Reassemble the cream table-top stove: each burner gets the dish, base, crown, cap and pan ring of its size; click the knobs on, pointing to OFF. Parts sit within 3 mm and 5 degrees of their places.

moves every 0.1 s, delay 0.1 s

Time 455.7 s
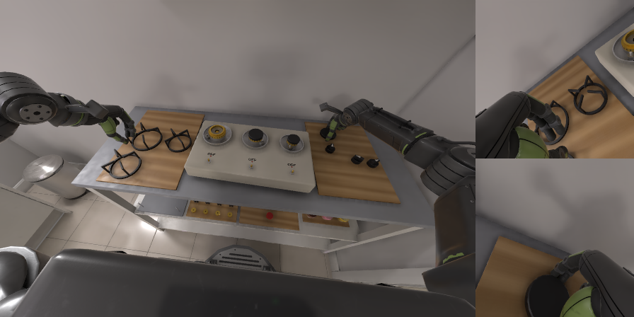C553 R608630387500600501543499590068t515506626i523589626m506589625r490540563l479539557e609565290 L416588335500600500491500400013t515467624i524439625m506439625r490460566l479461559e368548250

R501503500t500509500i500497500m500497500r500500497l500500498
Rr500500497l500500498
Rt500512500i500495500m500496500r500500497l500500498
Rl500501498
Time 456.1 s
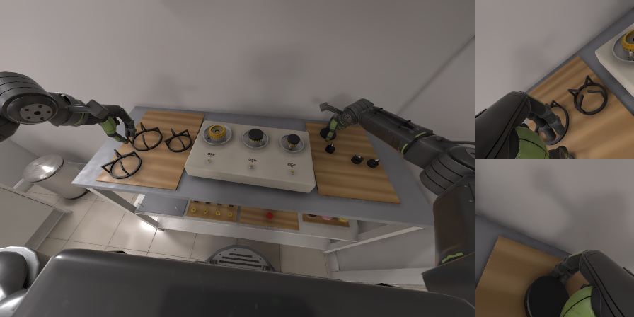C553 R609630387500600501543499590067t515506625i523588626m506588625r490540560l479540555e609565290 L416588335500600500491500400013t515467624i524439625m506439625r490460566l479461559e369548250

Rr500501498l500501498
hold
Rt501513499r499501498l500501498
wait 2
Rt501514499i500494499m500494499r500502499l500501499
hold
R500502499
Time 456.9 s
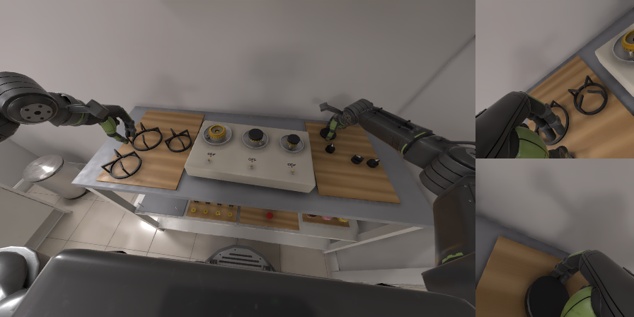C553 R609630387500600501543499590066t515506625i524587626m506587625r490542556l478542551e609565290 L416588335500600500491500400013t515467624i524439625m506439625r490460566l479461559e369548250

Rt501516499i499493500m501493500
R500501498
hold
hold
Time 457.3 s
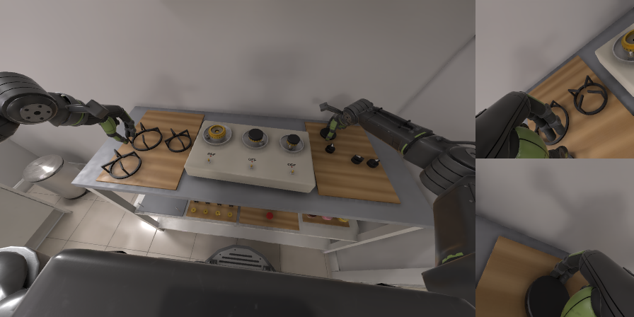C553 R608630387500600501543499590066t515507624i524587625m506587625r490543556l478542551e609565290 L416588335500600500491500400013t515467624i524439625m506439625r490460566l479461559e368548250

R500493499
R499482499
R491465498
R481453495500499500500i499492500m500492499
